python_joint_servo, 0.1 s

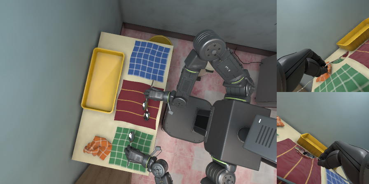R joints 128 19 -137 136 -152 76 -41, 484 -60 113, 47 7 -88, 88 0 47, 0, tips 12 33 105, 17 41 105, 3 43 105, -10 43 102, -23 40 92. L joints 100 76 -109 137 19 -57 87, 504 240 121, 47 -7 -88, -88 0 -47, 0, tips 13 -35 104, 18 -44 105, 3 -43 105, -10 -38 102, -23 -40 92. Torso joints 587. Base. Camera 517 -6 995, 2 -7 -100, -97 -26 0
right.servo_j([2.231, 0.326, -2.394, 2.377, -2.650, 1.324, -0.709])
right.gripper.move(0.000)
right.move_thumb(0.012, 0.033, 0.105)
right.move_index(0.017, 0.041, 0.105)
right.move_middle(0.003, 0.043, 0.105)
right.move_ring(-0.010, 0.043, 0.102)
right.move_little(-0.023, 0.040, 0.092)
left.servo_j([1.750, 1.332, -1.907, 2.396, 0.337, -0.996, 1.521])
left.gripper.move(0.000)
left.move_thumb(0.013, -0.035, 0.104)
left.move_index(0.018, -0.044, 0.105)
left.move_middle(0.003, -0.043, 0.105)
left.move_ring(-0.010, -0.038, 0.102)
left.move_little(-0.023, -0.040, 0.092)
torso.move(0.587)
base.move(0.000, 0.000, 0.000)

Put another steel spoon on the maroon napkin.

right.servo_j([2.204, 0.316, -2.389, 2.377, -2.681, 1.336, -0.687])
right.move_thumb(0.012, 0.037, 0.103)
right.move_index(0.018, 0.039, 0.105)
right.move_little(-0.023, 0.039, 0.092)
left.move_thumb(0.013, -0.039, 0.103)
left.move_index(0.017, -0.041, 0.105)
left.move_middle(0.003, -0.043, 0.104)
